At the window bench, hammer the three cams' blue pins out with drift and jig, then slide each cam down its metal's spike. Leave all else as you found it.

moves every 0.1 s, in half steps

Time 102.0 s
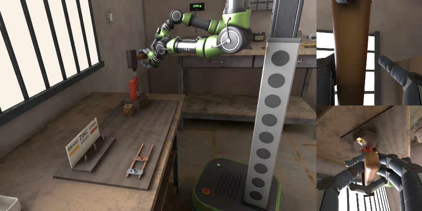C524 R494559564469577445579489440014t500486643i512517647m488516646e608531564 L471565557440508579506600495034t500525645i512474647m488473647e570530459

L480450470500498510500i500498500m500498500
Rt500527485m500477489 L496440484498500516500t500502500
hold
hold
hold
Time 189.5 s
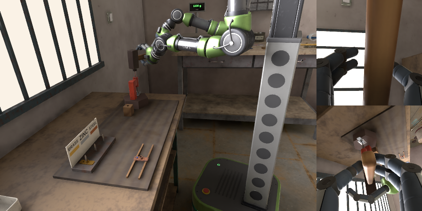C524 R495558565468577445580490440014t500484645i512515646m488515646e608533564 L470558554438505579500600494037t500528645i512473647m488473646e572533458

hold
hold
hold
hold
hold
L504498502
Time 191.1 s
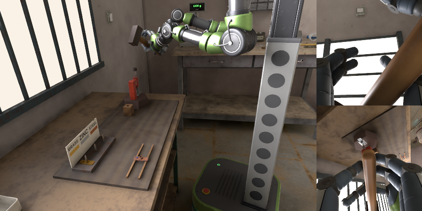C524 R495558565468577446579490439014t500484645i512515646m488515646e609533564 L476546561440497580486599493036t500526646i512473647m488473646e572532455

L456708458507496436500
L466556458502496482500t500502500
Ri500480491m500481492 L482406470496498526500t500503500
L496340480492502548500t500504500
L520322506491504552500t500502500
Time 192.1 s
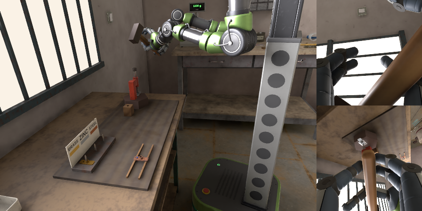C524 R495559565468578446579490439014t500484645i512515646m488515646e609533564 L477543561440496580483598492037t500527645i512473647m488473646e572532455

L456738462509496426500
L462604458504496466500t500501500
L478446468498498514500
L494356476492500542500t500503500
Rt500522490i500481492 L512322496491502552500
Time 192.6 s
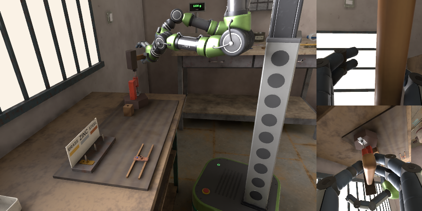C524 R494558565468577446579490439014t500484645i512515646m488514646e608533564 L470552554439502579492599492039t500529645i512473647m488473646e572532457

R504498498 L542324530493504552500
Ri500480491m500485494 L553354553498504540500t500495500
R504506498 L547442548498500512500t500492500
Ri500479490m500483493 L520568524502498476500t500491500
L482700492507496438500t500492500
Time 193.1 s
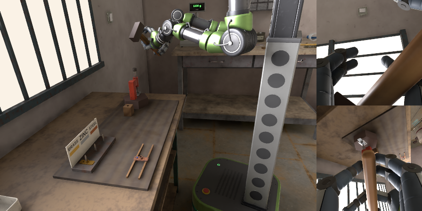C524 R495559565468578446579490439014t500484645i512515646m488515646e609533564 L477540561440495580480598491038t500528645i512473647m488473646e572532454

L458756466511496422500
Rt500523489i500479491m500482492 L456652456506496452500
L470508462502498494500t500502500
L490444476496498514500t500503500
L498452490
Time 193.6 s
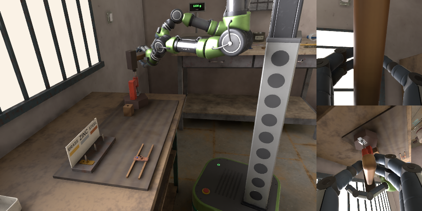C524 R494559565468578446579490439014t500484645i512515646m488515646e608533564 L470560554439505579501600494036t500527645i512473647m488473646e572533458

Ri500481492 Lt500502500
L502494500500500502500
hold
hold
hold
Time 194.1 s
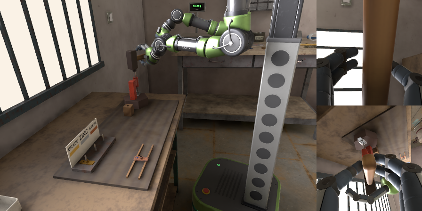C524 R495559565468578446579490439014t500484645i512515646m488515646e608533564 L470558554438505579500600494038t500528645i512473647m488473646e572533458

hold
hold
hold
R502498500500502502500 L496434492498502520500
R502500500 L498372492496504538500
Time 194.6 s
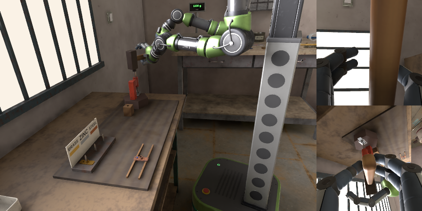C524 R495558565467577446579491439014t500484645i512515646m488515646e608533564 L469554554439502579495600493039t500529645i512473647m488473646e572533458

R504500500502502502500 L534332526493504550500
Rt500523489m500485494 L567332567496504548500
Rt500523489i500479490 L569408569496502524500t500492500
R504500498t500523489i500477489m500482493 L542514540500498492500t500491499
Rt500524489i500476489m500480492 L494652500504496452500t500492499
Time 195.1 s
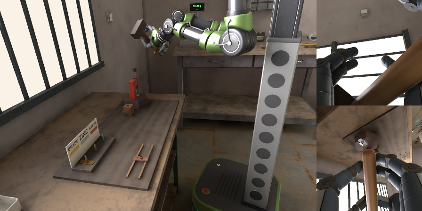C524 R496559566467578447578491439014t500485644i512516646m488515646e610533563 L478537563441493580476597491038t500528645i512473647m488473646e572532454

L460758470509496422500t500495499
Rt500524488 L452712458509496434500
Ri500478490m500481491 L466562460504496478500t500501500
Rt500524489i500481492m500482492 L480410466498500524500t500503501
L484340466494502548500
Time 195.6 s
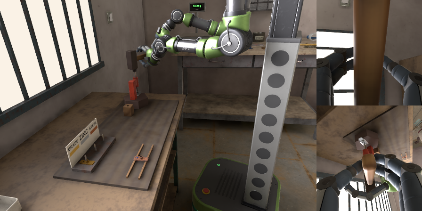C524 R494559565467578447578491439014t500484645i512515646m488515646e609533563 L470557555439504579498600494037t500527645i512473647m488473646e571533458

Rt500522490i500482492m500483493 L512320496491504554500
R506498502m500484493 L555324549493504552500
Rm500485494 L567372571t500494499
Rt500521491 L551466555500500506500t500491499
Rt500522490i500480491m500484493 L510598514504496468500t500491499
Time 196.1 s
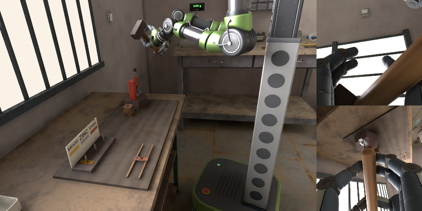C524 R496559566467578447578491438014t500484645i512516646m488515646e610533563 L478535563441492580474596490039t500530645i512473647m488473646e572532454

L474720480509496432500
L456748460511496424500t500496499
L460626458506496460500t500501500
R502498500 L474466466500498508500
L482356468494500540500t500503501
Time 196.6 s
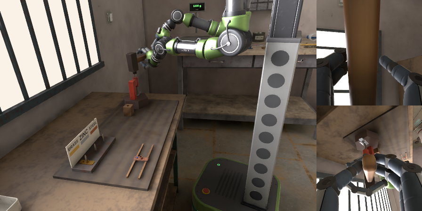C524 R494559565467578447578492439014t500484645i512515646m488515646e609533563 L470560556439505579501600495036t500526645i512473647m488473646e571533459

L498322480491502552500
R508496500 L538324526491504552500
Rt500524489i500478491m500484494 L565342567494504544500
R508506502500500500500i500478490m500483493 L559428563498502518500t500492499
Ri500477489m500482492 L528540532502498484500t500491499
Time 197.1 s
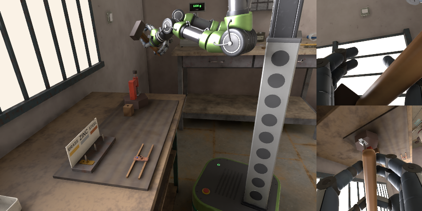C524 R496559566466578447578492438014t500485645i512516646m488515645e610533563 L478533562441491580473596491040t500530646i512473647m488473646e572532454

Rt500523489 L486676494507496446500t500492499
Ri500478490m500482493 L458764466509496420500
L456688456509496442500
L466534458502496486500
L486440474498498514500t500502500
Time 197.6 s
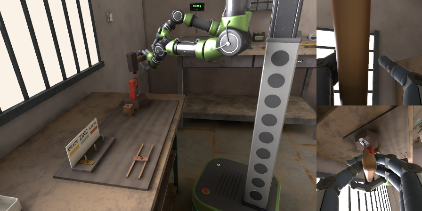C524 R495559566466577447578492438014t500484645i512515646m488515646e610533563 L470564556439506579504600495034t500525645i512473647m488473646e570533459

L498440486t500503500
L504474496498500508500
L502492500
hold
Rt500523489i500480491
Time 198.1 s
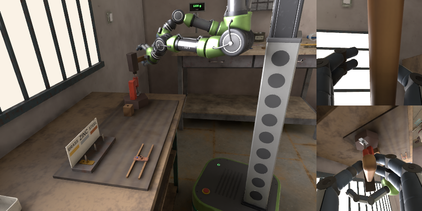C524 R495559566466577447578492438014t500484645i512515646m488515646e610533563 L470558555439504579499600494037t500528645i512473647m488473646e572533458

hold
hold
L504500490502498500500
L504502480506494500500
L504506466510490500500
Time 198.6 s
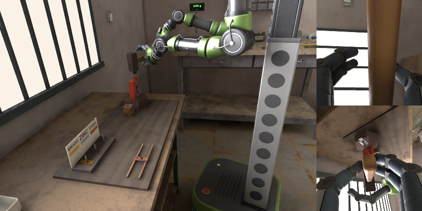C524 R495559566466577447578492438014t500484645i512515646m488515646e610533563 L470559553437503578499600495037t500528645i512473647m488473646e573532457

L506508456512486500500
L507510448514486500500
L507510444514484502500
L507510442514484502500
L507510444514484502500
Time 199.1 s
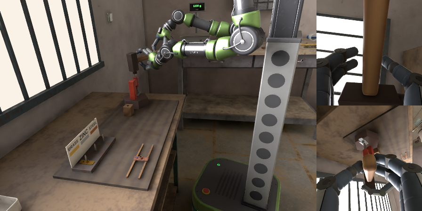C524 R495559566466577447578492438014t500484645i512515646m488515646e610533563 L471561542429495571499600505037t500528645i512473647m488473646e580531453

L504508454512486500500
L504506466510490500500
L504502480
L504502490
hold
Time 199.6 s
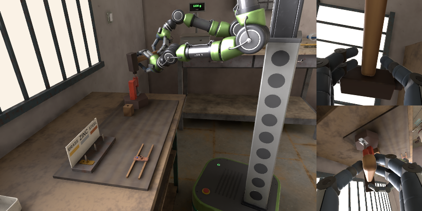C524 R495559566466577447578492438014t500484645i512515646m488515646e610533563 L472562537426492566498599510037t500528645i512473647m488473646e584530451

Lt500497500i500504500m500504500
Lt500496500i500505500m500505500
L502498500i500505500
Lt500496500i500505500m500505500
Lt500496500i500505500m500505500
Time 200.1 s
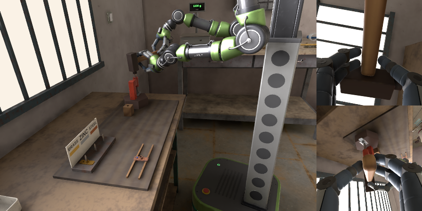C524 R495559566466577447578492438014t500484645i512515646m488515646e610533563 L472562537426492566498599510027t500523645i512479647m488479646e584530451

Lt500496500i500505500m500505500
Lt500496500i500505500m500505500
Lt500495499i500504499m500504499
Lt500483493i500514495m500513495
Lt500472486i500522490m500522490
Rt500517493i500485494m500487495 Lt500470483i500525488m500525488
Rt500506498i500495499m500495499 Lt500470484i500526489m500525489
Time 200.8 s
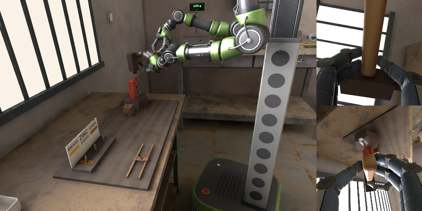C524 R495559566466577447578492438015t500484645i512515646m488515646e610533563 L471562537426492566498599510019t500519644i512482646m488482646e584530452

Rt500499500i500501500m500501500
Rt500498500i500502500m500502500 Li500525489
Rt500497500i500503500m500503500
Rt500496500i500504500m500504500
Rt500495500i500505500m500505500
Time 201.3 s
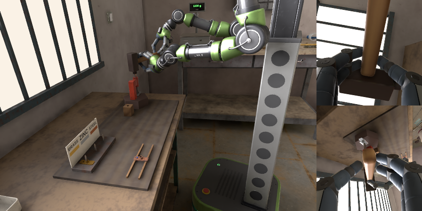C524 R495559566466577447578492438023t500479645i512520646m488520646e610533563 L472562537426492566498599510019t500519644i512483646m488482646e584530451

hold
hold
hold
R504496500
R508488504
R512476508 L502494500
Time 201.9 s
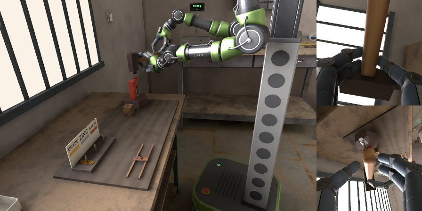C524 R496558566466577447578492438029t500476645i512523646m488523646e610533563 L472562537426492566498599510019t500519644i512483646m488483646e584530451

R518458516 L502484500
R524442522 L500474498500502498500
R520432520 L492470496496510494500
R512434508 L484470492490518490500
R494450490 L478472486484528488500
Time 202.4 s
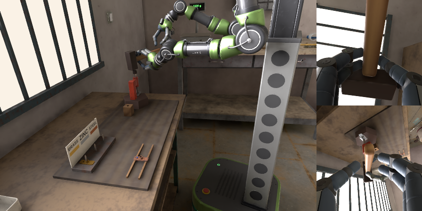C524 R499546569466577447578492438030t500476645i512523646m488523646e609533564 L470559536430498571503600506019t500521644i512484646m488484646e584530453

R480470474 L480478482480534486500
R470484462 L484484478480538486500
R466492458 L490488474478540486500
R466496458 L498494470478540488500
R466496458 L504496466476540488500
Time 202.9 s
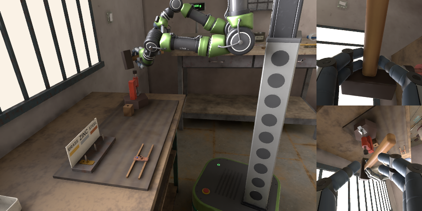C524 R492543562466578447578492438030t500476645i512523646m488523646e603532564 L467558531453516587512599488019t500521644i512485646m488485646e576532462

R466498458 L510502464476540490500
R466498458500502500500 L514504464476540492500
R466502458502504500500 L518508462476540494500
R466508458502506498500 L522512460476540494500
R464516454504512496500 L526514458474540496500
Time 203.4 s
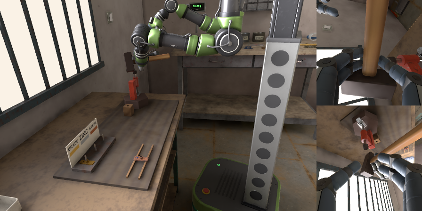C524 R484544553466578448577492437030t500476645i512523646m488523646e597531563 L471560523481534592512594467019t500521644i512485646m488485646e566533465

R463524452508518496500 L528516458474540498500
R463536450510524494500 L530516458474540500500
R463544450512528492500 L532520458476540500500
R463548450514532492500 L534522458476540502500
R463550450514534492500 L536522458476542502500
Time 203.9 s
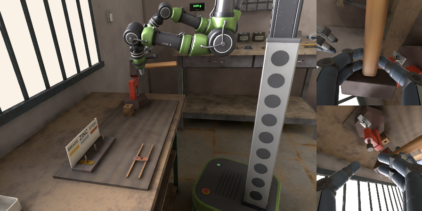C524 R475553542462584461563493423030t500476645i512523646m488523646e591529559 L478566515508551586499586449019t500521644i512485646m488485646e559533466

R463550450514534492500 L536522458476542504500
R463550452514534490500 L536524458478542506500
R463550452514534490500 L536528458478542508500
R466546456514532490500 L536528458480542508500
R474536464510524494500 L536528460480542510500
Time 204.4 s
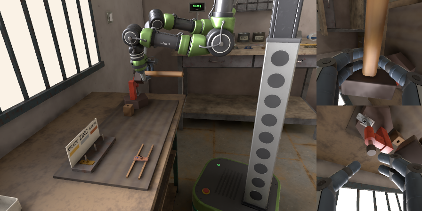C524 R466564533461590480542498409030t500476645i512523646m488523646e580525551 L485573505530564571478577440019t500521644i512485646m488485646e558533466

R482524474508518496500 L536528462480542510500
R492514488 L534530462482542512500
R500504494 L532530464482542514500
R504500500 L530532464484542514500
L528532466484542516500
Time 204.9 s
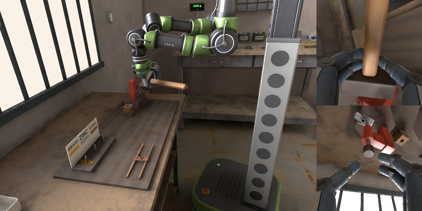C524 R464567530461591485537500407030t500476645i512523646m488523646e575522548 L492581497543575550453566441019t500521644i512485646m488484646e562533466

L526532466486542516500
L524532468486542516500
L522534472488544516500
L518534474488544516500
L514534476490544518500
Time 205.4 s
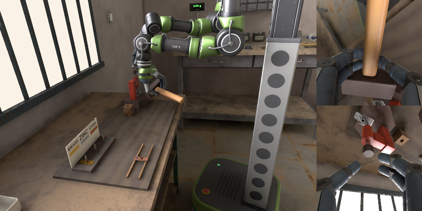C524 R464567530461591485537500407030t500476645i512523646m488523646e575522548 L497590490546584528429554454019t500521644i512484646m488484646e568533465

L512534476492542518500
L508536478494542520500
L506536480494542518500
L502536484496544520500
L498536486496544520500
